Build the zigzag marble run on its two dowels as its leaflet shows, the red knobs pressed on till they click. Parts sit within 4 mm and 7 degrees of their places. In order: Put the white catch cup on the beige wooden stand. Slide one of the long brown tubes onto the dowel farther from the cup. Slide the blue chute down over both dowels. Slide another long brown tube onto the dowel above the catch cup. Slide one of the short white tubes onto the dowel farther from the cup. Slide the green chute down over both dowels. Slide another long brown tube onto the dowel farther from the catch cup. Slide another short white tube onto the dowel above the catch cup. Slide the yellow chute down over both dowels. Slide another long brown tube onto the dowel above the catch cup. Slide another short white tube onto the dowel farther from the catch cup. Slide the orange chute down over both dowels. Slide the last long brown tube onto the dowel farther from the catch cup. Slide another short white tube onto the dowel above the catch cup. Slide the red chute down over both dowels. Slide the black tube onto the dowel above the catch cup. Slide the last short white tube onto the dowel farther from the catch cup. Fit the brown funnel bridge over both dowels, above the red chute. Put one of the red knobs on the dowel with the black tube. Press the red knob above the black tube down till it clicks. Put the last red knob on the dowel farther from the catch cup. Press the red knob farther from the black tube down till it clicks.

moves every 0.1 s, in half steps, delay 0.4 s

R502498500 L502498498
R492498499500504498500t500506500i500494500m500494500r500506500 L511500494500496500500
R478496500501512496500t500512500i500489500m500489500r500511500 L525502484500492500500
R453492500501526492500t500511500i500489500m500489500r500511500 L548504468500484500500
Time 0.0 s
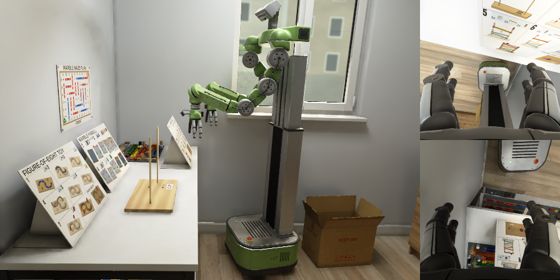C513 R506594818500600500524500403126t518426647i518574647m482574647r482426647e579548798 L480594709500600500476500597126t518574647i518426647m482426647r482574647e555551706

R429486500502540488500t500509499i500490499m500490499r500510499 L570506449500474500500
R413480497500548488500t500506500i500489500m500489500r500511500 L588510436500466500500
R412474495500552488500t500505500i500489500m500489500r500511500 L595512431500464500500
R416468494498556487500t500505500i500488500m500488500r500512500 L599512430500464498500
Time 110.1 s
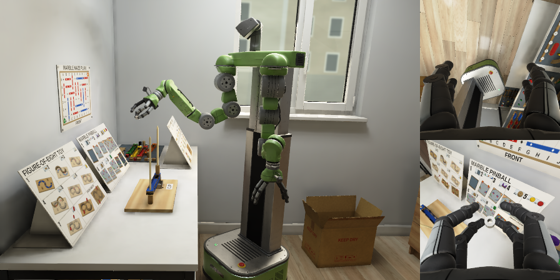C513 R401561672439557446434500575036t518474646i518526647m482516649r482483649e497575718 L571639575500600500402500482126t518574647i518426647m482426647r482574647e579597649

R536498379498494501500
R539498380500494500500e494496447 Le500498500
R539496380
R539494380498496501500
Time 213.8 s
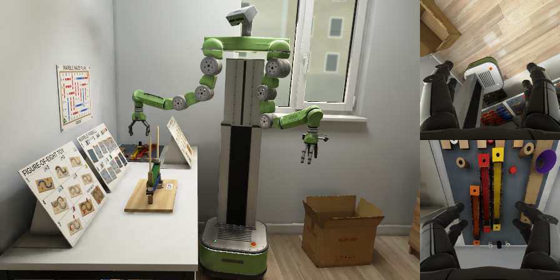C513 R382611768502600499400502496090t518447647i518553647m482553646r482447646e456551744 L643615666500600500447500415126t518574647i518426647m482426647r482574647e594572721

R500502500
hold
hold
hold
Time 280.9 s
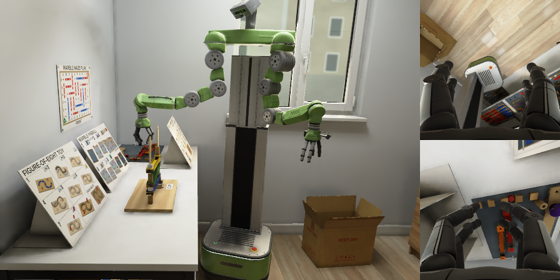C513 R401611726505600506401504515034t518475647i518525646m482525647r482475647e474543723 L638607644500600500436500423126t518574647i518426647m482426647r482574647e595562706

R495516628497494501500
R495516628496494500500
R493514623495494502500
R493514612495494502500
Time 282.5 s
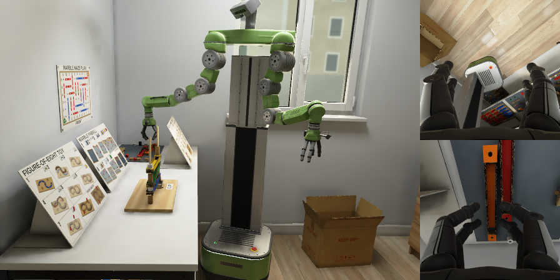C513 R398621789505600499400505505034t518475647i518525646m482525647r482475647e459539752 L638606644500600500436500423126t518574647i518426647m482426647r482574647e595562706

R504548500
R504550500
R502546501
R502534501
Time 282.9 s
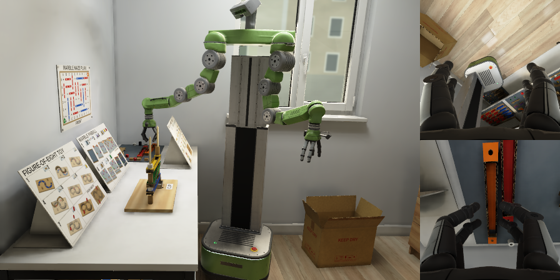C513 R398625789505600499400505505034t518475647i518525646m482525647r482475647e459539752 L638607644500600500436500423126t518574647i518426647m482426647r482574647e595562706

R503520499
R503510499
hold
R506500500
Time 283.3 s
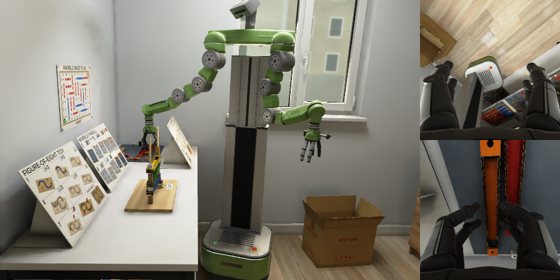C513 R399635789506600499400506505034t518475647i518525646m482525647r482475647e456540754 L638606644500600500436500423126t518574647i518426647m482426647r482574647e595562706

R512500498
R516500498
R515500500
R513500499
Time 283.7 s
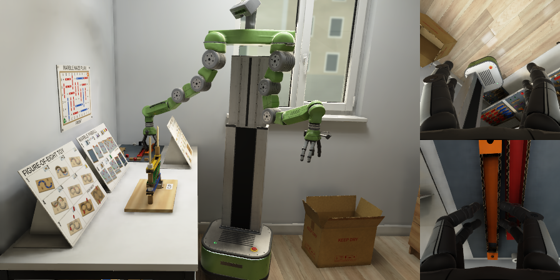C513 R399637789505600499400505505034t518475647i518525646m482525647r482475647e455540755 L638607644500600500436500423126t518574647i518426647m482426647r482574647e595562706

R509502499
R504504500
R503508499
R500508500
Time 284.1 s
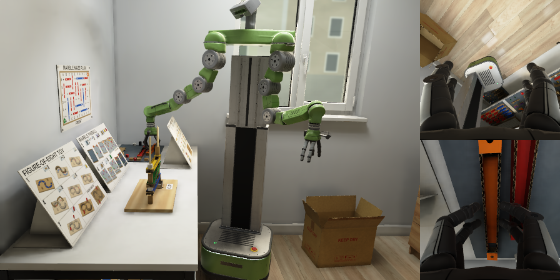C513 R402638789505600499400505505034t518475647i518525646m482525647r482475647e458542753 L638606644500600500436500423126t518574647i518426647m482426647r482574647e595562706

R500506500
R503504499
hold
hold
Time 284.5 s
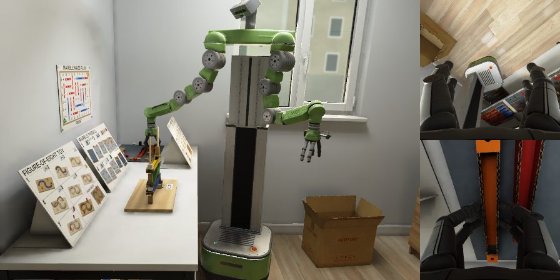C513 R402639789505600499400505505034t518475647i518525646m482525647r482475647e458543753 L638606644500600500436500423126t518574647i518426647m482426647r482574647e595562706

hold
hold
R501500498
R502500496
hold
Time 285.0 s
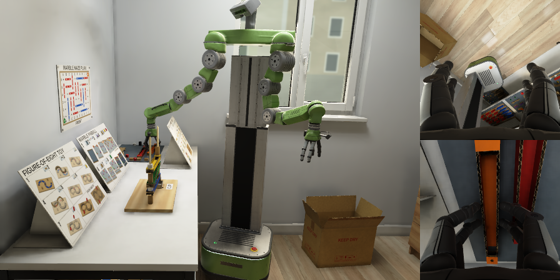C513 R402640789505600499400505505034t518475647i518525646m482525647r482475647e458543754 L638607644500600500436500423126t518574647i518426647m482426647r482574647e595562706

hold
hold
Rt500506500i500496501m500495500r500506500
Ri500496501
Rt500502500i500498500m500498500r500502500
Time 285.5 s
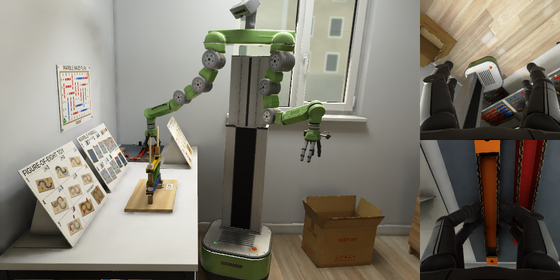C513 R402640789505600499400505505034t518475647i518525646m482525647r482475647e458543754 L638606644500600500436500423126t518574647i518426647m482426647r482574647e595562706

Rt500505498i500492497m500490497r500508497
Rt500510496i500485494m500484494r500514495
Rt500511496i500485495m500483494r500515495
Rt500512495i500484494m500482493r500517493
Rt500513495i500482493m500480492r500519492
Rt500513495i500481493
Rt500514495i500478492m500477491r500521492
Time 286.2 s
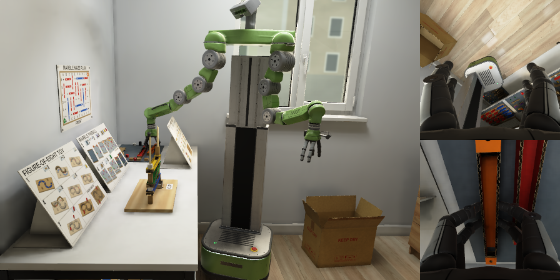C513 R402640789505600499400505505026t518480646i518521646m482521647r482479646e458543754 L638606644500600500436500423126t518574647i518426647m482426647r482574647e595562706

Rt500515494i500478491m500476490r500522491
hold
Rm500477490
R500492500r500521492
R500482500
